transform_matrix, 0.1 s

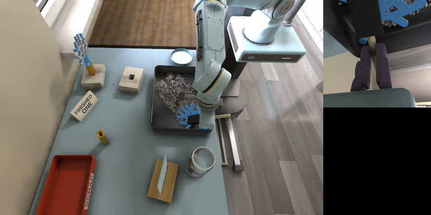R 572 -338 66, 3 16 -99, -99 17 0, 9. Base. Camera 865 -497 614, -51 0 -86, -2 100 1
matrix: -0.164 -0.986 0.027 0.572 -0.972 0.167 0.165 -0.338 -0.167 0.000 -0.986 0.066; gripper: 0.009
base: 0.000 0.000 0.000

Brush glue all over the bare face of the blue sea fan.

matrix: -0.074 -0.997 0.018 0.571 -0.980 0.076 0.185 -0.331 -0.186 -0.004 -0.982 0.066; gripper: 0.000
